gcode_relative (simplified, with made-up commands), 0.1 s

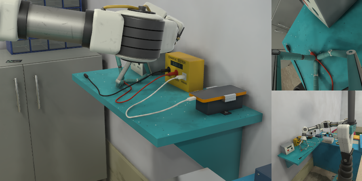R 517 178 -13, -18 50 -85, 30 -80 -53, 8, tips 0 -11 165, 9 2 166, -10 2 166. Camera 190 -1012 375, 29 91 -31, 95 -31 -1

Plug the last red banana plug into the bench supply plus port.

G91 G1 X0.2 Y0.3 Z1.0 A0.0 B0.0 C0.0 S0.0
